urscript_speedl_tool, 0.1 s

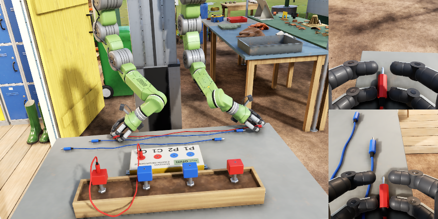R -266 634 1098, -80 59 -4, -5 1 100, 14, tips 18 -16 131, 18 14 131, -18 15 130, -18 -15 130. L 402 634 1130, 82 57 5, 6 0 -100, 13, tips 18 15 131, 18 -14 130, -18 -15 131, -18 15 131. Base. Camera 651, -3 43 90, 100 6 0

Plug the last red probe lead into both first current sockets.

speedl(in_tool([-0.001, 0.008, -0.001, 0.01, 0.04, 0.01]), a=5) # right
rq_move(242) # right
set_thumb([0.000, 0.027, 0.000]) # right
set_index([0.000, -0.016, 0.001]) # right
set_middle([0.000, -0.011, -0.001]) # right
set_ring([0.000, 0.011, 0.001]) # right
speedl(in_tool([0.002, -0.005, -0.004, 0.00, 0.00, 0.00]), a=5) # left
rq_move(240) # left
set_thumb([0.000, -0.024, 0.001]) # left
set_index([0.000, 0.025, 0.001]) # left
set_middle([0.000, 0.013, 0.000]) # left
set_ring([0.000, -0.011, 0.001]) # left
set_base([0.000, 0.000, 0.00])
